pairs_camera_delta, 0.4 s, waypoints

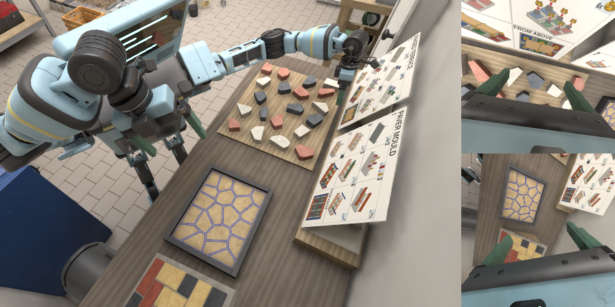R -115 -25 537, 38 52 76, 92 -30 -25, 110. L 451 -241 1041, 9 69 72, -44 68 -59, 110. Base. Camera 927, -1 -56 -83

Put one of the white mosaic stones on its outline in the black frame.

R: position x=+0 y=+1 z=+1 rotation rx=+0.1 ry=+0.0 rz=+0.0 | L: position x=-14 y=-41 z=+82 rotation rx=+10.2 ry=+15.1 rz=+23.0 | base forward=+0 left=+0 turn_left=+0.0
